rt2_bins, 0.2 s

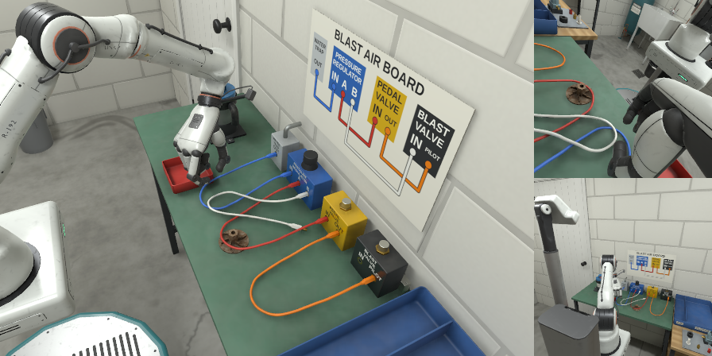R 572 135 79, 11 -18 -98, -86 -51 -1, 20, tips 23 38 155, 24 96 157, 9 62 105, -14 57 94, -30 55 84. Base. Camera 353 -635 796, 33 66 -67, 90 -44 1

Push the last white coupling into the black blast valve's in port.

0 128 128 129 128 128 128 218 128 128 128 128 128 128 128 128 128 128 128 128 128 128 128 128 128 128
